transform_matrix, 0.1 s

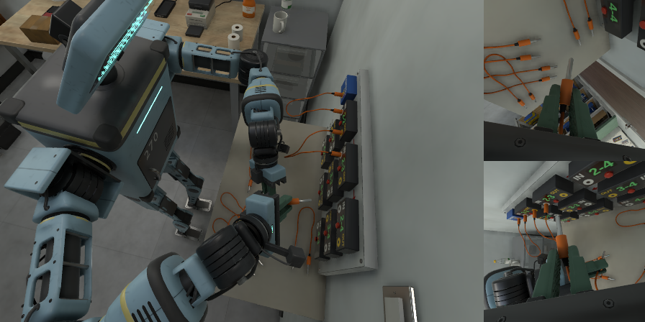R 511 -187 396, 45 69 -56, 22 -70 -69, 12. L 482 -121 228, 26 -52 -81, 63 -54 55, 13. Base. Camera 449 -366 896, -10 46 -88, 98 22 0
right matrix: 0.866 0.217 0.451 0.511 -0.187 -0.695 0.694 -0.187 0.464 -0.685 -0.561 0.396; gripper: 0.012
left matrix: 0.727 0.635 0.261 0.482 0.661 -0.543 -0.518 -0.121 -0.187 0.549 -0.814 0.228; gripper: 0.013
base: 0.000 0.000 0.000

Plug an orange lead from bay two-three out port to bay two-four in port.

right matrix: 0.854 0.157 0.495 0.515 -0.279 -0.665 0.693 -0.184 0.438 -0.730 -0.524 0.380; gripper: 0.000
left matrix: 0.777 0.527 0.345 0.491 0.628 -0.609 -0.484 -0.103 -0.045 0.593 -0.804 0.249; gripper: 0.000
